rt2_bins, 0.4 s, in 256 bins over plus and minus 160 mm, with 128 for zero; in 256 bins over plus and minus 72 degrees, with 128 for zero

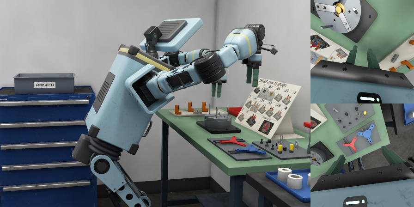R 461 -401 309, 1 0 -100, -27 -96 0, 110. L 544 175 169, 0 0 -100, -39 92 0, 30. Base. Camera -327 -1887 487, 23 96 -17, 97 -24 1

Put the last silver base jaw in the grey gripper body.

0 128 128 128 128 128 128 0 124 180 128 128 128 50 181 128 128 128
